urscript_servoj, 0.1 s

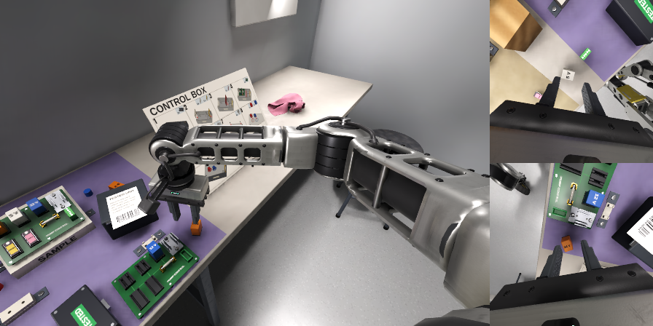R joints 71 18 -82 83 -108 87 -83, 471 -38 906, 1 4 -100, 55 84 4, 37. L joints 78 104 -105 132 -106 56 -1, 271 371 906, 18 -11 -98, -52 -85 0, 43. Torso joints 461. Base. Head -24 40. Camera 118 -34 1343, 70 -31 -64, -40 -92 0
servoj([1.2421, 0.3160, -1.4374, 1.4499, -1.8776, 1.5207, -1.4490]) # right
rq_move(170) # right
servoj([1.3573, 1.8158, -1.8305, 2.3119, -1.8558, 0.9843, -0.0096]) # left
rq_move(156) # left
set_torso([0.461])
set_base([0.000, 0.000, 0.0000])
set_head([-0.4141, 0.6988])

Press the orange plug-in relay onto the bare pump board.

servoj([1.2581, 0.3330, -1.4564, 1.4379, -1.8662, 1.5361, -1.5759]) # right
servoj([1.3568, 1.8155, -1.8315, 2.3114, -1.8570, 0.9833, -0.0092]) # left
set_head([-0.4125, 0.6987])
